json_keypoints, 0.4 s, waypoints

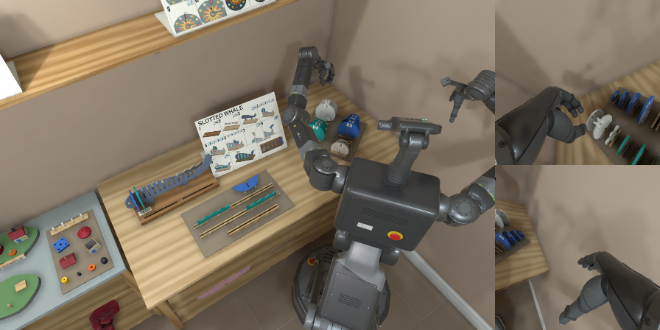R 409 -157 456, 0 0 -100, 100 0 0, 96, tips 15 -12 123, 21 106 124, 4 106 125, -13 107 122, -28 104 102. L 653 354 271, -3 -12 -99, -87 49 -3, 19, tips 15 -29 125, 24 -64 125, 6 -63 125, -10 -40 66, -21 -39 60. Base. Camera -738 172 1360, 56 26 -79, 37 -93 -4
{"right": {"points": [408.8, -157.1, 576.2, 350.6, -157.0, 456.2, 466.6, -157.2, 456.1], "thumb": [15.0, -12.0, 123.1], "index": [21.1, 105.6, 124.2], "middle": [4.0, 106.3, 125.3], "ring": [-12.5, 106.7, 121.6], "little": [-28.1, 104.4, 102.2]}, "left": {"points": [656.4, 368.2, 390.4, 635.8, 363.4, 270.6, 670.1, 344.2, 272.0], "thumb": [14.8, -29.3, 124.6], "index": [24.1, -63.8, 125.0], "middle": [6.0, -63.4, 125.2], "ring": [-9.8, -40.0, 65.9], "little": [-21.5, -38.7, 59.6]}, "base": [0.0, 0.0, 0.000]}

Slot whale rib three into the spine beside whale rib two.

{"right": {"points": [408.6, -156.7, 576.2, 350.4, -156.6, 456.3, 466.4, -156.8, 456.2], "thumb": [14.9, -12.0, 123.1]}, "left": {"points": [680.6, 405.3, 239.1, 656.1, 359.4, 129.2, 695.2, 355.4, 129.2], "thumb": [14.8, -29.0, 124.7], "middle": [6.0, -63.8, 125.2], "ring": [-9.8, -40.0, 65.7], "little": [-21.3, -38.6, 59.6]}, "base": [0.1, -0.1, 0.000]}
